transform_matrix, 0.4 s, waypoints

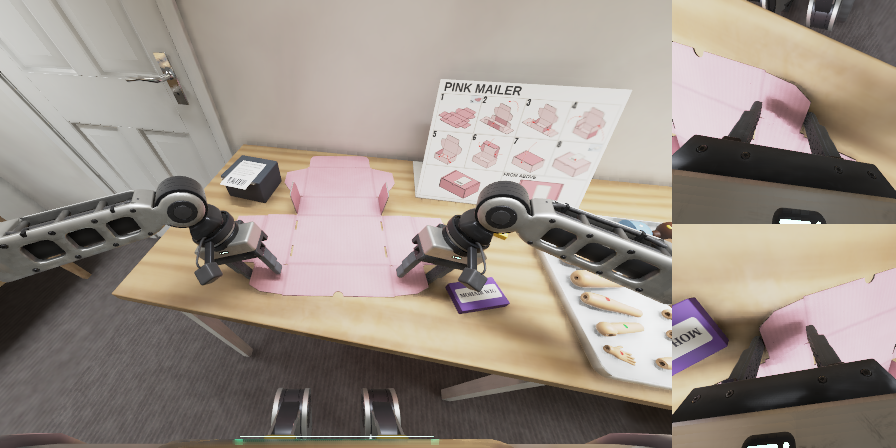R 350 -168 825, 0 33 -94, 1 94 33, 60. L 358 156 825, -1 -33 -94, 2 94 -33, 60. Base. Head 0 49. Camera 119 0 1247, 66 0 -75, 0 -100 0
right matrix: -1.000 0.013 0.002 0.350 0.013 0.943 0.334 -0.168 0.003 0.334 -0.943 0.825; gripper: 0.060
left matrix: -1.000 0.015 -0.008 0.358 0.017 0.943 -0.332 0.156 0.002 -0.333 -0.943 0.825; gripper: 0.060
base: 0.000 0.000 0.000
head: 0.000 0.849

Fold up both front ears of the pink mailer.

right matrix: -1.000 0.014 0.002 0.350 0.013 0.853 0.522 -0.152 0.006 0.522 -0.853 0.857
left matrix: -1.000 0.014 -0.005 0.358 0.015 0.855 -0.518 0.142 -0.003 -0.518 -0.856 0.857
